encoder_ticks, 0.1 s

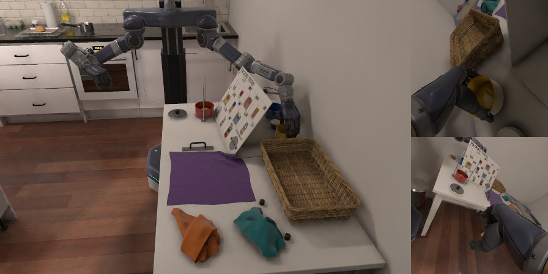R joints 86 67 -61 93 111 -95 -56, 399 -341 1012, 8 19 -98, 42 89 21, 38, tips 15 10 124, 15 84 126, 6 44 74, -10 40 66, -21 39 59. L joints 38 77 -38 16 54 -55 -35, 689 530 894, 1 8 -100, -100 0 -1, 96, tips 15 13 123, 21 -99 125, 4 -101 125, -13 -98 122, -28 -94 108. Torso joints 552. Base. Camera 1782 58 1604, -83 7 -55, 8 100 0
3021,2806,1355,3105,3305,972,1408,38,15,10,124,15,84,126,6,44,74,-10,40,66,-21,39,59,2480,2921,1611,2230,2658,1427,1649,96,15,13,123,21,-99,125,4,-101,125,-13,-98,122,-28,-94,108,552,0,0,2048

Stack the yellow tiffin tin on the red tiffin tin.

3022,2806,1355,3106,3306,971,1408,38,15,10,124,15,84,125,6,44,73,-10,40,65,-21,39,59,2495,2919,1609,2268,2652,1406,1668,84,14,-12,127,21,-90,127,4,-89,125,-12,-94,122,-28,-94,108,552,0,0,2048
